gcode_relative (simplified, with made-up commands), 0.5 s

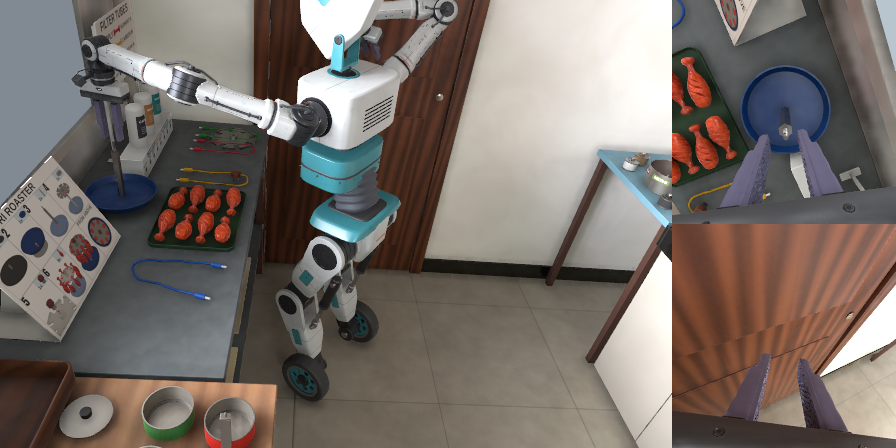R 219 -446 1199, 5 -70 -71, -100 -6 -1, 36. L 566 474 1056, -1 0 -100, 94 35 -1, 36. Base. Camera -715 1309 1793, 41 -71 -58, -83 -55 10

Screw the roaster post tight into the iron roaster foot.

T2 G91 G1 X1.2 Y0.5 Z-2.8
